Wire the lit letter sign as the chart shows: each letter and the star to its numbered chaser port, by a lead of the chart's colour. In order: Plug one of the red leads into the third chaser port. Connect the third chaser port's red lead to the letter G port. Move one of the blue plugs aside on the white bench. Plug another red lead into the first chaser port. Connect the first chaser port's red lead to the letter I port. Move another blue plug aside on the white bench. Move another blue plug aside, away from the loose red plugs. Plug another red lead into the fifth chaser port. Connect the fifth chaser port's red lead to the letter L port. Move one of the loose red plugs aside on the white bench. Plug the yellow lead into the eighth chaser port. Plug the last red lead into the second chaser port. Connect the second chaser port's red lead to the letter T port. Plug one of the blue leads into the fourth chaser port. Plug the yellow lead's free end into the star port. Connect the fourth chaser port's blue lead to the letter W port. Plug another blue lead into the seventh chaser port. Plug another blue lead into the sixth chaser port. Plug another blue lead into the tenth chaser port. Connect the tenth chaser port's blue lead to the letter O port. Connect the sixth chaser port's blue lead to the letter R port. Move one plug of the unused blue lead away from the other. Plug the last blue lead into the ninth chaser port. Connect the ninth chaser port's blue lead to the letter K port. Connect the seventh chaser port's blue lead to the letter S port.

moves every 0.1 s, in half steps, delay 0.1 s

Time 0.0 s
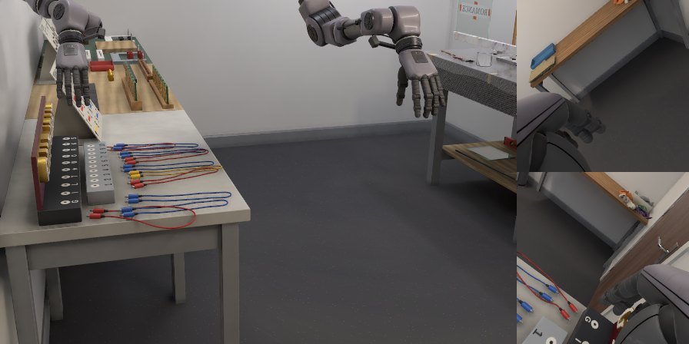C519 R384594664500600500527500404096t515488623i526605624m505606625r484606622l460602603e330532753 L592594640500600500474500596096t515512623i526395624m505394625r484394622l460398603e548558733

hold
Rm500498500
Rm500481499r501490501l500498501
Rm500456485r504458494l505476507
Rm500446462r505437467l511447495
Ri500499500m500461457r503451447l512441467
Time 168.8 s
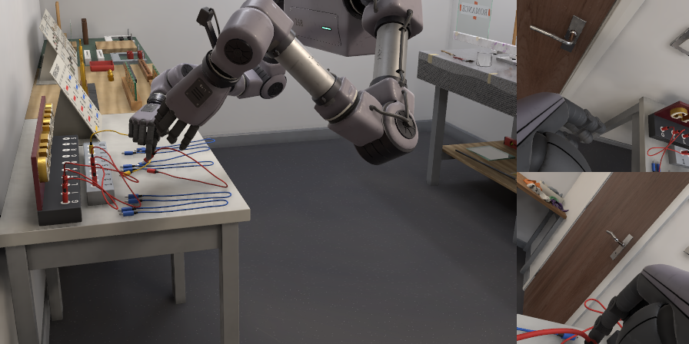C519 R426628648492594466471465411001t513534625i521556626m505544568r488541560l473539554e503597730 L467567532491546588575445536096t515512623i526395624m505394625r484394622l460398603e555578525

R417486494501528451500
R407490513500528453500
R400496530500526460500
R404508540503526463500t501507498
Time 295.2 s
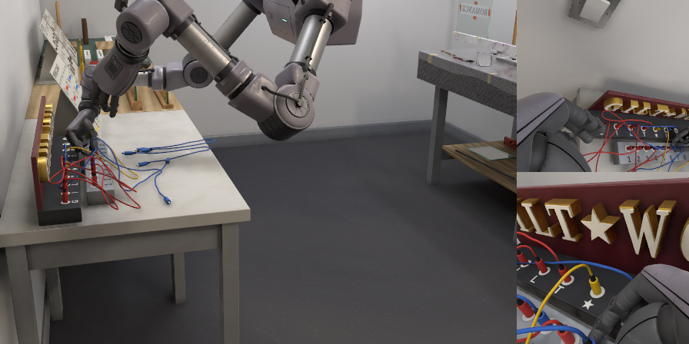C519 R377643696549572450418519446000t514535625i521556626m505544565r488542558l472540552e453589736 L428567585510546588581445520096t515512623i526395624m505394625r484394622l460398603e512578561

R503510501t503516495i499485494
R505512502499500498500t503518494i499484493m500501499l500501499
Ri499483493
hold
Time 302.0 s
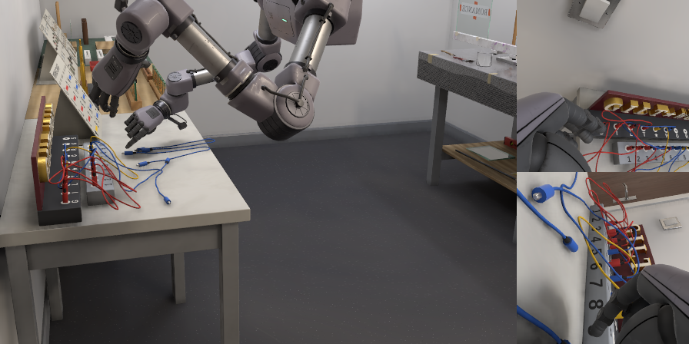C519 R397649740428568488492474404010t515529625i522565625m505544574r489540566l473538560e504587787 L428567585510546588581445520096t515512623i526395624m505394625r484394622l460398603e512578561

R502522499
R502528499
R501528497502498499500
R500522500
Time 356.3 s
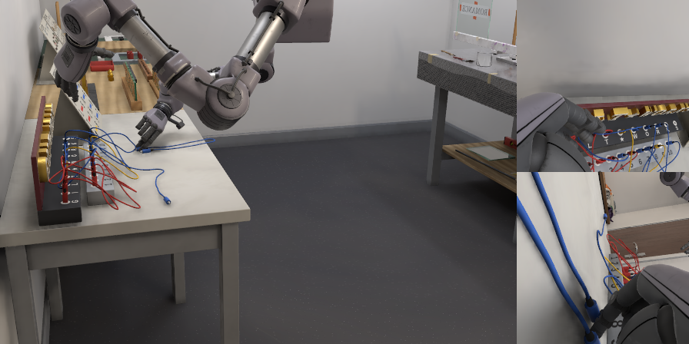C519 R403656752436568463527475407005t511533624i522562626m505544574r489540566l473537560e499597789 L402567618525546585584445505096t515512623i526395624m505394625r484394622l460398603e480578579

Rt504505500i500494500
R499508498t503506500i499493500
Rt503503500i500496499
Rt503506498i499492497m500500499r500500499l500500499
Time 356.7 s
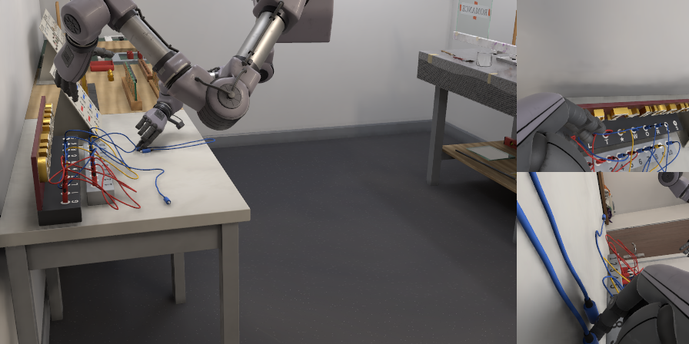C519 R403655752437568462527474407000t512536625i521559627m505544574r489540566l473537560e499597789 L402567618525546585584445505096t515512623i526395624m505394625r484394622l460398603e480578579

R499502498502500499500t503510497i499488495m500500497r500500497l500500498
R500492500t504512496i499485494l500500497
R498480507t503511496m500500497r500500497
R496470512t502509497i499489496m500500497r500500497l500500498
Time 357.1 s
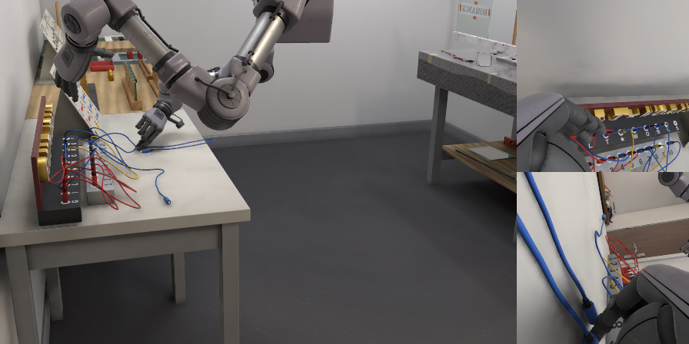C519 R403654752437568463527474407000t513537625i521558626m505544571r489540563l473537557e499596789 L402567618525546585584445505096t515512623i526395624m505394625r484394622l460398603e480578579

R496476512t502507498i499493498m500500497r500500497l500500498
Rm500500497r500501497l500500498
R500498500m500500497l500501498
Rr500502499
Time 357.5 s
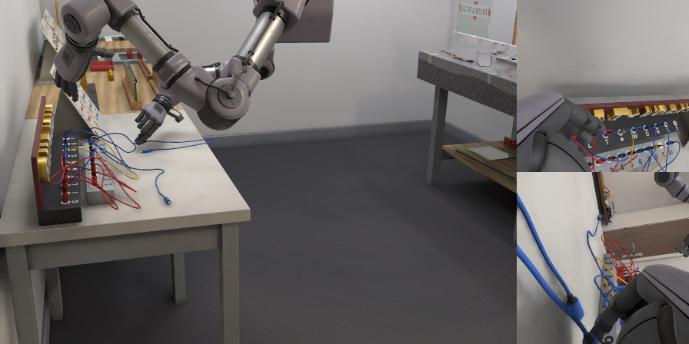C519 R402651754437568463527475407000t512537624i521558626m505544567r489540559l473538555e499594793 L402567618525546585584445505096t515512623i526395624m505394625r484394622l460398603e480578579

hold
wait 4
R499498515500504500500
R498496535500508500500t502506499i500493498m500500501r500499501l500500501
R499494556500512500500m500500502
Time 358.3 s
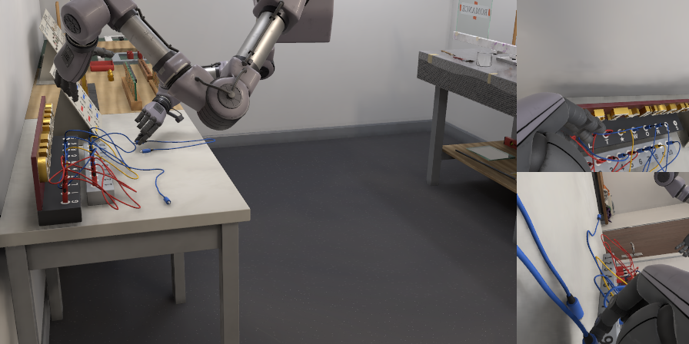C519 R402650754437568463527475407000t512537624i521558626m505544566r488542559l473538554e499594793 L402567618525546585584445505096t515512623i526395624m505394625r484394622l460398603e480578579

R497492567500516500500
R497494573500518500500t502507498i500494498r500500501
R497496573500520500500
R496504572500522500500
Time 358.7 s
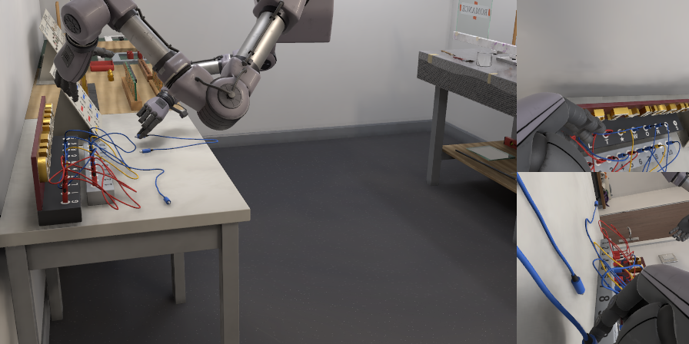C519 R402649768433568471516475405000t512536625i521558626m505544568r488541560l473538555e501588802 L402567618525546585584445505096t515512623i526395624m505394625r484394622l460398603e480578579

R496510570500522500500
R497520556500518500500
R499526543500514500500
R500528523
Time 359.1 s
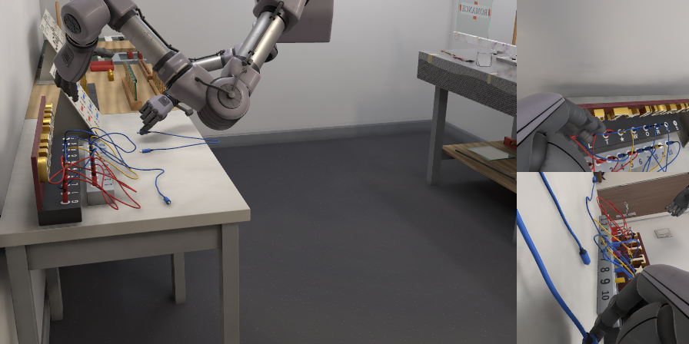C519 R401650782430568480503475403000t512537625i521558626m505544568r488541560l473538555e501583807 L402567618525546585584445505096t515512623i526395624m505394625r484394622l460398603e480578579

R500524513500504500500
R500516504
hold
hold
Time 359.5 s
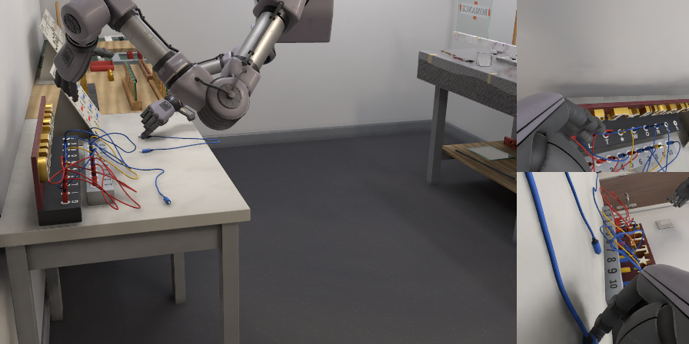C519 R401655787429568483498474403000t512537625i521558626m505544568r488541560l473538555e500584805 L402567618525546585584445505096t515512623i526395624m505394625r484394622l460398603e480578579

hold
Rt501503499i500497499
Rt500501500i500501500
Rt500499500
Ri500501500
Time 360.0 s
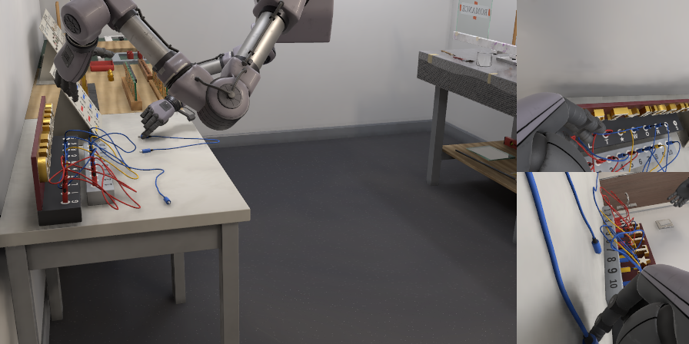C519 R401655787429568483498474403000t512536625i521559626m505544568r488541560l473538555e500584806 L402567618525546585584445505096t515512623i526395624m505394625r484394622l460398603e480578579

R502502499t500499500i500501500
Rt500498500i500502500
Rt501494500i501506500
Rt503491500i501508500m500500503r500499503l500499502
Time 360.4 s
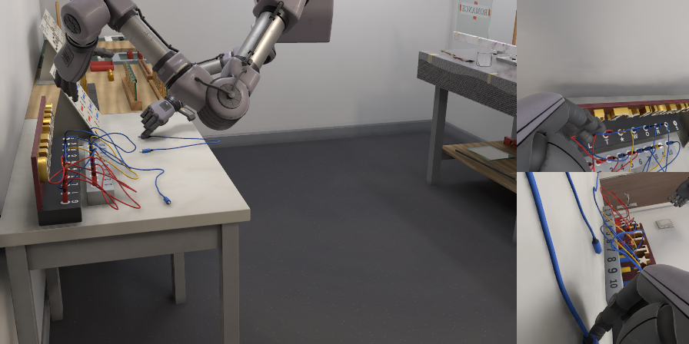C519 R401656787429568483498474403002t512535625i522560626m505544568r488541560l473538555e500584806 L402567618525546585584445505096t515512623i526395624m505394625r484394622l460398603e480578579

R500502500t504490500m500500505r500499504l500499504
Rt505491500i500500499r500499504
Rt505492500m500500503
Rt505492501i500498500l500500501
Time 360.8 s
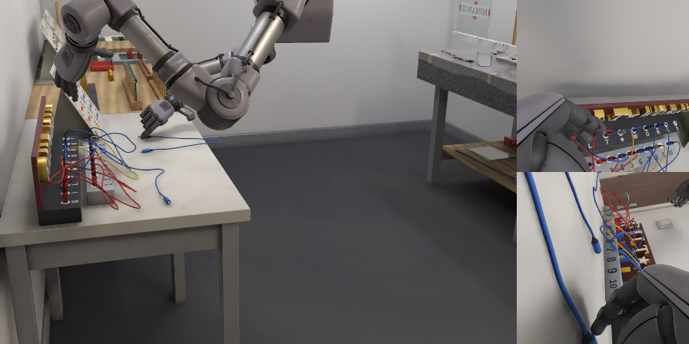C519 R400655786429568483498474403009t513531623i522566626m505544573r489540565l473537558e500584805 L402567618525546585584445505096t515512623i526395624m505394625r484394622l460398603e480578579

R504498499r500500501l500500501
R507486495500498500500t505492502m500500501
R508476482500496500500t504494502
R510470464500494500500t501498502
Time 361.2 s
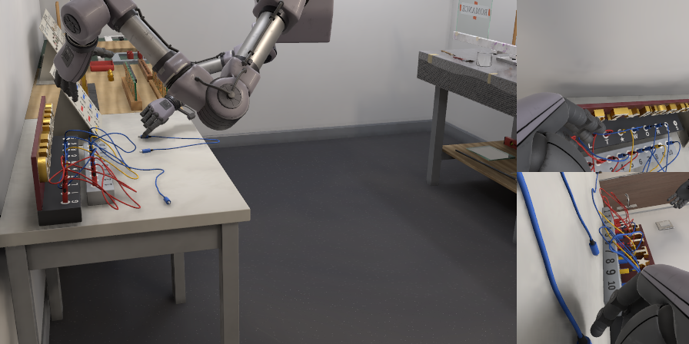C519 R401653786429568483499475403015t517524624i522565626m505544574r489540566l473537559e501584806 L402567618525546585584445505096t515512623i526395624m505394625r484394622l460398603e480578579

R512474446500490500500t498504500
R518482432500486500500t497506500
R518488421500484500500t498505499
R519494418500484500500
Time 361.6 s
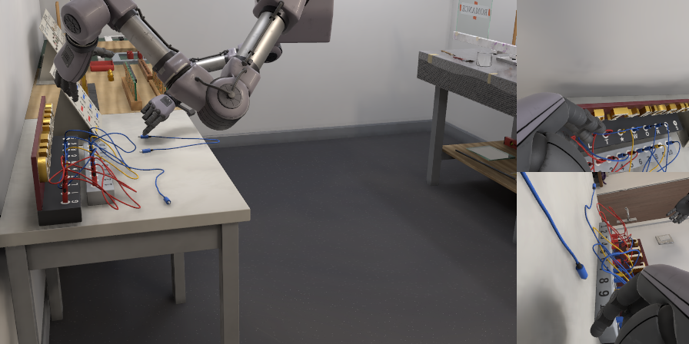C519 R404649774430568478506475403012t516527625i522565626m505544574r489540566l473537559e505583807 L402567618525546585584445505096t515512623i526395624m505394625r484394622l460398603e480578579

R519498423500486500500
R517502425497486499500
R516504432497488499500
R513502444500490500500
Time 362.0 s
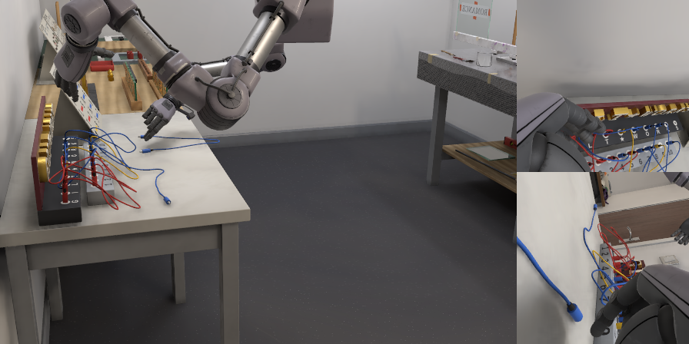C519 R408648759433568471515475404010t515529624i522565626m505544574r489540566l473537559e508589800 L402567618525546585584445505096t515512623i526395624m505394625r484394622l460398603e480578579

R511502455500490500500
R510504462500492500500
R506502475500496500500
hold
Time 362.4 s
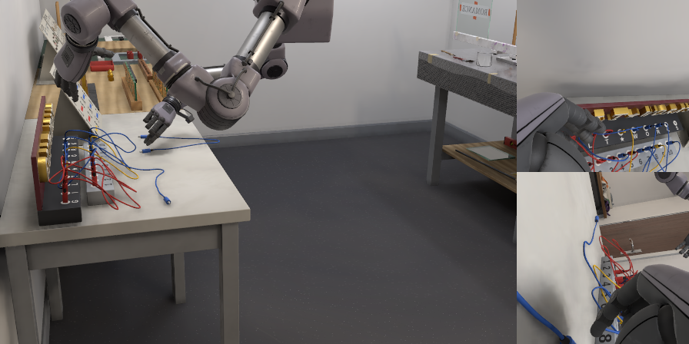C519 R410649748435568466522475406010t515529624i522565626m505544574r489540566l473537559e510594793 L402567618525546585584445505096t515512623i526395624m505394625r484394622l460398603e480578579

hold
hold
hold
R497512499500498500500
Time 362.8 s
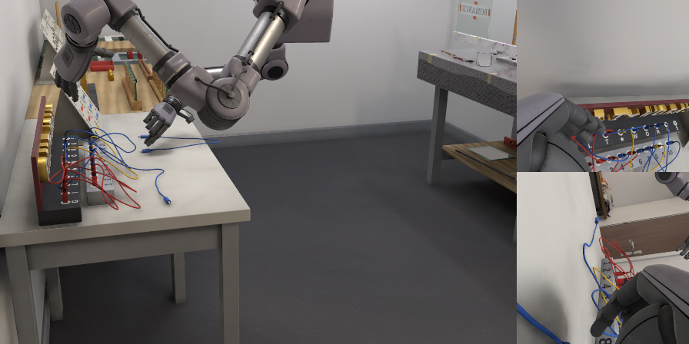C519 R411649747435568466522475406010t515529624i522565626m505544574r489540566l473537559e510595792 L402567618525546585584445505096t515512623i526395624m505394625r484394622l460398603e480578579

R496522500500496500500
R495528498500496500500
R496526500
R497524499500498500500
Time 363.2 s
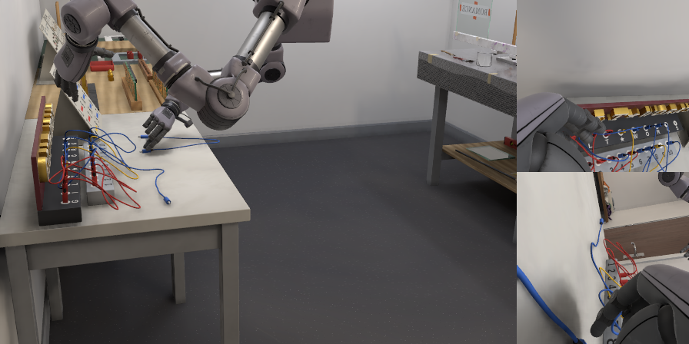C519 R410653747436568465524475406010t515529624i522565626m505544574r489540566l473537559e508596790 L402567618525546585584445505096t515512623i526395624m505394625r484394622l460398603e480578579

R500518500
R500514500
Rt503497501
Rt505496502
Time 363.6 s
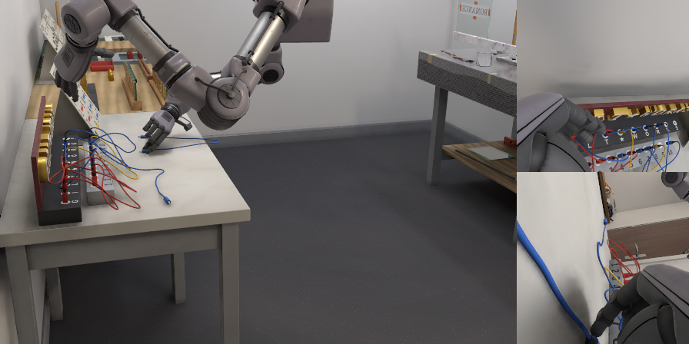C519 R410656747436568465525475407007t511532623i522565626m505544574r489540566l473537559e507597788 L402567618525546585584445505096t515512623i526395624m505394625r484394622l460398603e480578579

R501508497t506495502
Rt505496502i500497500
Rt504501501i500494500
Rt504502501
Rt504503501i500493500
Rt504504500i499492499
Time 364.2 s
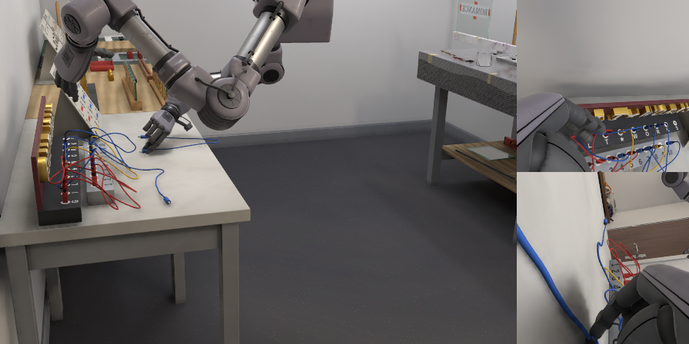C519 R410656747436568464525475407006t511532624i522562626m505544574r489540566l473537559e507597788 L402567618525546585584445505096t515512623i526395624m505394625r484394622l460398603e480578579

Rt503505500i499491499
Rt503505500i499490498
Rt502501500i499492498
R498508501t503505498i499490496m500500499r500500499l500500499
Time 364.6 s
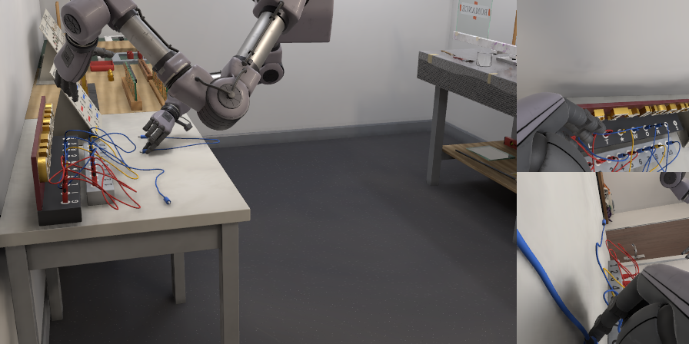C519 R410655747436568464525474407001t512535625i521559627m505544574r489540566l473537559e507597788 L402567618525546585584445505096t515512623i526395624m505394625r484394622l460398603e480578579

R498502501t503509497i499485494m500500497r500500497l500500498
R499492503t504511496i499484493l500500497
R501476502t503511496i499485494m500500497r500500497
R501466497t503510497i499489496m500500497r500500497l500500498
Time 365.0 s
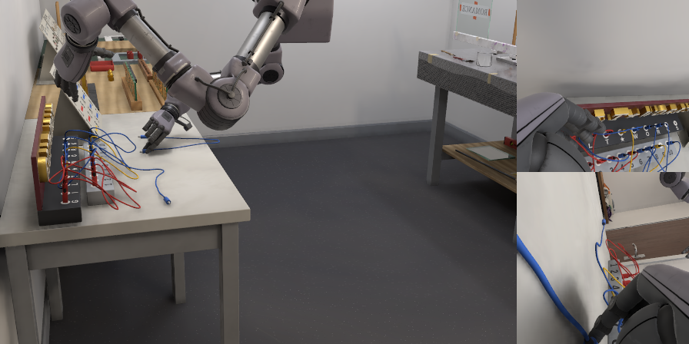C519 R410655746436568464525474407000t513536624i521557626m505544572r489540564l473538558e507597789 L402567618525546585584445505096t515512623i526395624m505394625r484394622l460398603e480578579

R501476497t502506499i499494498m500500497l500500498
R501490497m500500497r500500497l500500498
Rm500500497r500501498l500501498
Rt502507498i500494498
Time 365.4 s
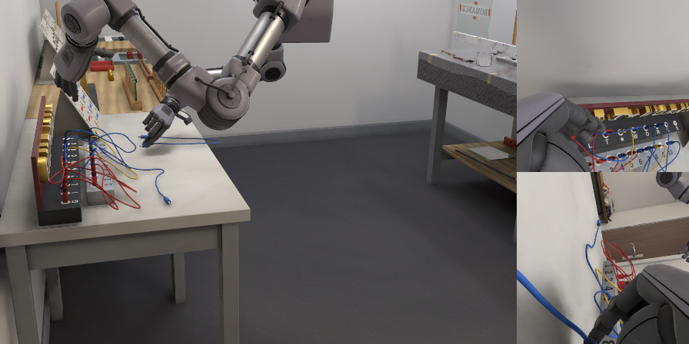C519 R410650746436568464525475407000t513534624i521556626m505544569r489540561l473538555e508596791 L402567618525546585584445505096t515512623i526395624m505394625r484394622l460398603e480578579

R500498500r500501500l500501500
R504488492498504494500t502506498i500495498m500500501
R506474483497508486500r500500501
R509462471496512478500l500500501
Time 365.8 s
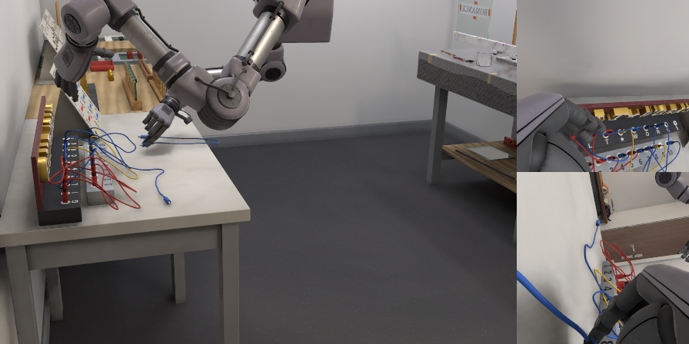C519 R410649746437569465524474406000t513535624i521557626m505544566r488541559l473539554e509596791 L402567618525546585584445505096t515512623i526395624m505394625r484394622l460398603e480578579

R507452466495516470500m500500501r500500501
R502444459494520462500
R497438456493522458500
R486438456492526454500
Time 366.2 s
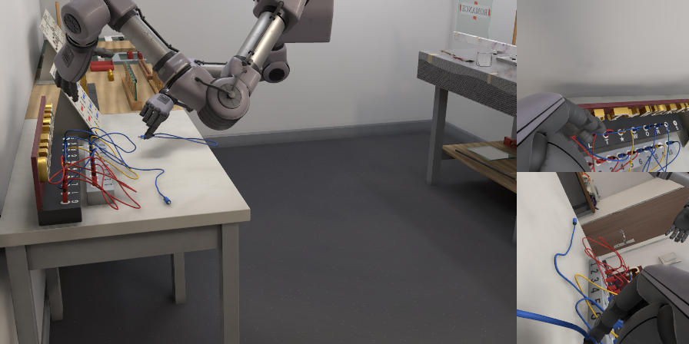C519 R412642740447578468510468406001t513535624i521557626m505544568r488541560l473539555e511597789 L402567618525546585584445505096t515512623i526395624m505394625r484394622l460398603e480578579

R475442460490528450500
R462448465490530448500
R452456473490528448500
R445464478490530448500
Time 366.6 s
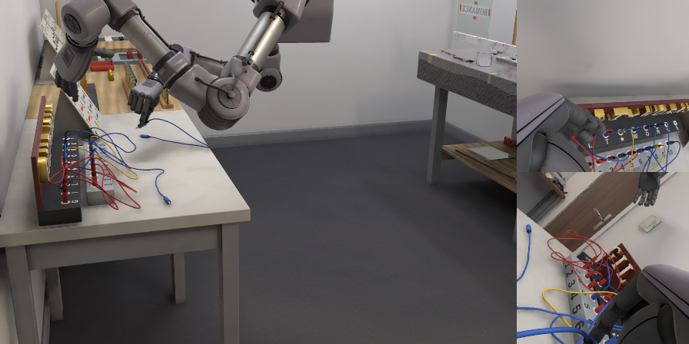C519 R408628731473592470477464410001t513535624i521557626m505544568r488541560l473539555e503602778 L402567618525546585584445505096t515512623i526395624m505394625r484394622l460398603e480578579

R441470483491530448500
R438476487493530447500
R435482492494528449500
R432490495494530449500t500506498
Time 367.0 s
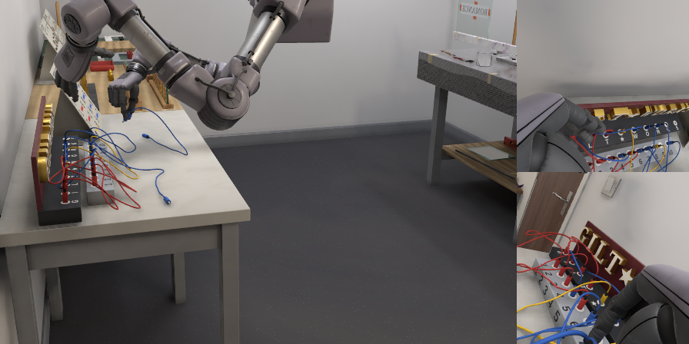C519 R399623727499594467450471419001t513535624i521557626m505544568r488541560l473539555e485603768 L402567618525546585584445505096t515512623i526395624m505394625r484394622l460398603e480578579

R429494498496532448500t500507498i499493498m500500499
R430500500497530452500t501508498r500500499l500500499
R429506505499530451500t502508498i499492498m500501498r500501498l500501498
R429516505502530452500m500501498
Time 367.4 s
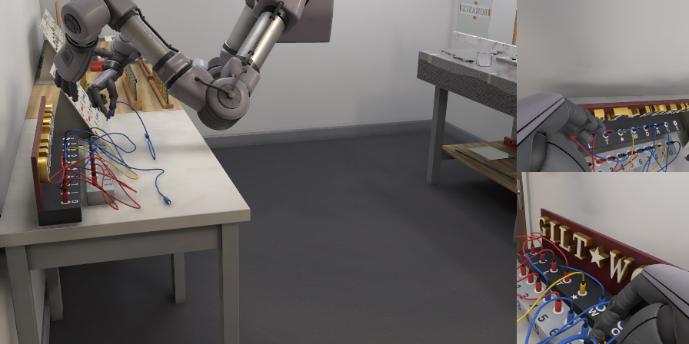C519 R385620726526588461426492433000t512535624i521556626m505544567r488541560l473539555e466598761 L402567618525546585584445505096t515512623i526395624m505394625r484394622l460398603e480578579

R434526505503528456500
R452546503503522467500m500500499r500500499l500500499
R469562503503514480500
R487566499503508490500
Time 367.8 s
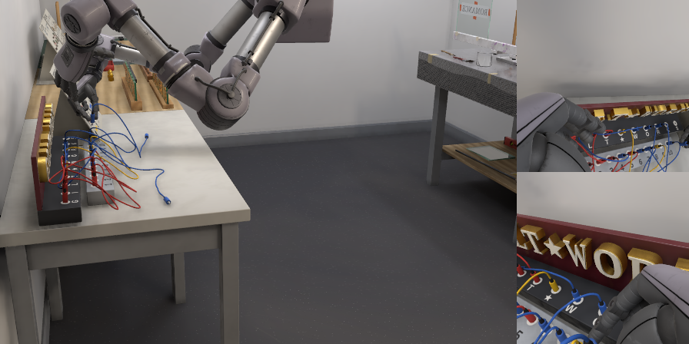C519 R371625727547575452416521451000t512536624i521556627m505545565r488542558l472540553e449587755 L402567618525546585584445505096t515512623i526395624m505394625r484394622l460398603e480578579

R495558491503504497500
R501548487
R503536486
R502520493t504506499i499491497
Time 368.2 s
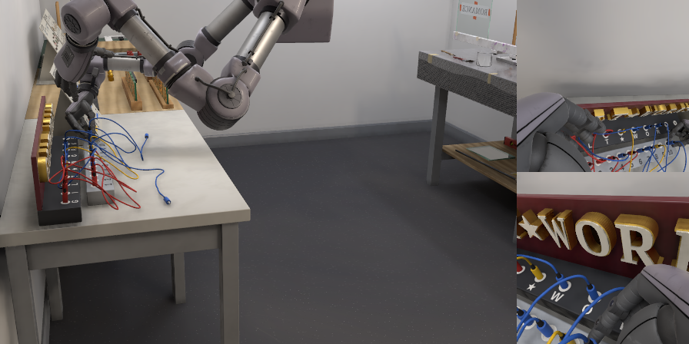C519 R369638725549572451415527454000t512536624i521556627m505545565r488542558l472539552e445584752 L402567618525546585584445505096t515512623i526395624m505394625r484394622l460398603e480578579

Rt504504499i500493497m500500501r500500501l500500501
Rr500500502
Ri499493498m500499502l500499502
Rt502506499
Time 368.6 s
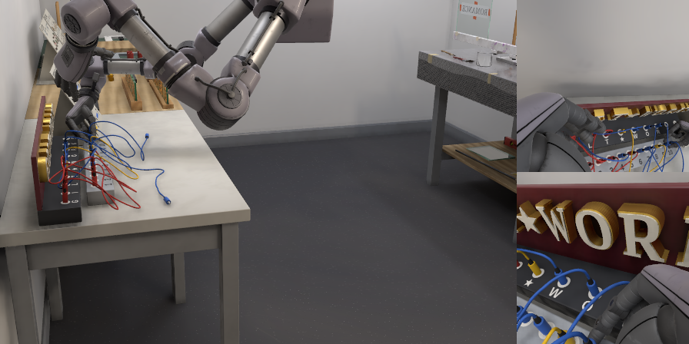C519 R370640724549573452415526454001t513534624i521556626m505545565r488542558l472539553e445584751 L402567618525546585584445505096t515512623i526395624m505394625r484394622l460398603e480578579

hold
hold
R501504502493502505500
R499510503488502507500t502509498i499491497
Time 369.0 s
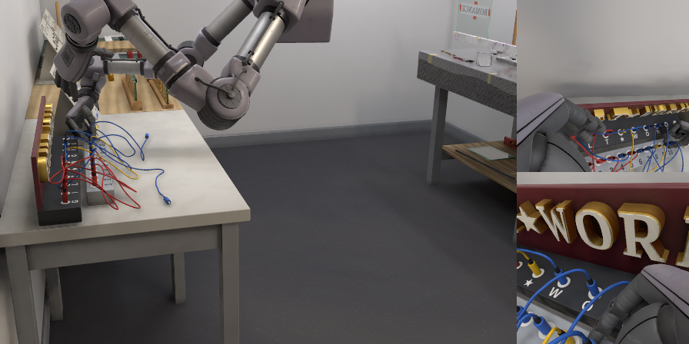C519 R370640724549573452415526454001t514533625i521555626m505544567r488542559l473538554e445584751 L402567618525546585584445505096t515512623i526395624m505394625r484394622l460398603e480578579

R501514504491502505500t502511497i499489496m500501499l500501499
R498510501t502510497i499490496r500500499
R500510500498500501500m500501498l500501499
R500508500r500500498l500500499
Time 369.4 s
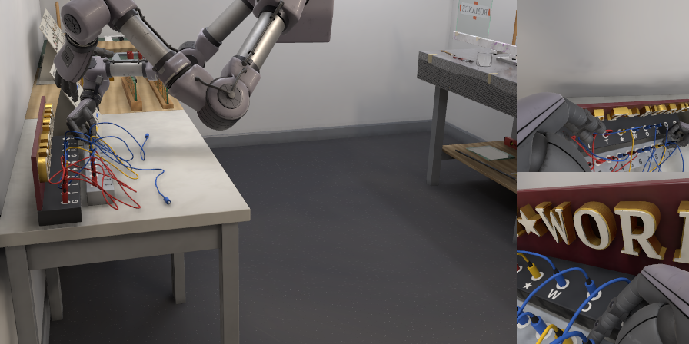C519 R369642725545572447414521454001t514534625i521555626m505544566r488542559l472539553e446585753 L402567618525546585584445505096t515512623i526395624m505394625r484394622l460398603e480578579

R503508501
R502508499t502511497i499490496
R504512499t502513497i499488496m500500499r500501499l500501499
R506512500t502514496i499487495m500500498
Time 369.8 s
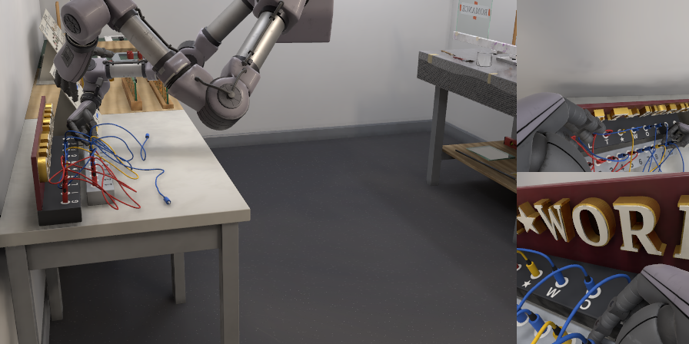C519 R369643725545572447414520453001t514533625i521555626m505545565r488542557l472539553e445584753 L402567618525546585584445505096t515512623i526395624m505394625r484394622l460398603e480578579

R506510500t503516495i499485494
Rt503518494i499484493r500500499l500500499
Rt503519494i499483492
hold
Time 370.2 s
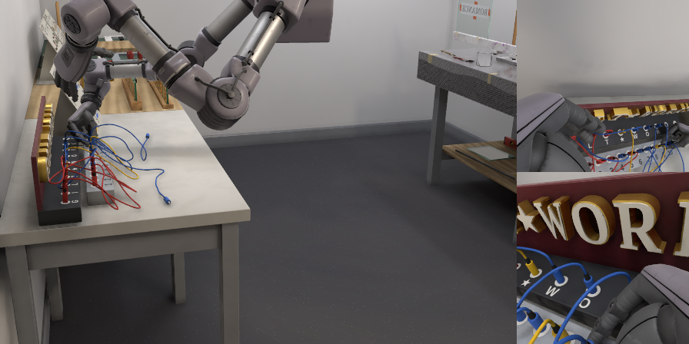C519 R369644725545572447414520454001t514533625i521554626m505545563r488543556l472540551e446584753 L402567618525546585584445505096t515512623i526395624m505394625r484394622l460398603e480578579

hold
R504506499
R502504499t503516495i499487494m500500501r500500501l500500501
R502498499t502507498i500497498m500499506r500499505l500499504
